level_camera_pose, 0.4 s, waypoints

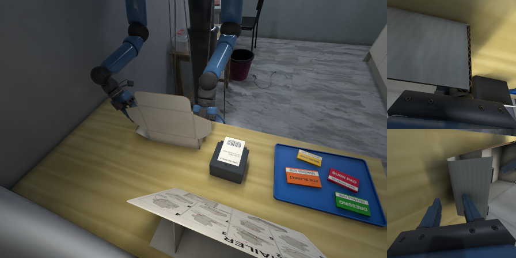R -304 567 596, 46 85 -25, 82 -52 -23, 48. L -8 602 504, -17 79 -59, 96 0 -27, 13. Base. Camera 635, -6 75 66, 100 7 0
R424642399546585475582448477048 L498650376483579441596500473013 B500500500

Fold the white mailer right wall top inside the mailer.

R437638395550582472580444478048 L498653376483579441596500472008
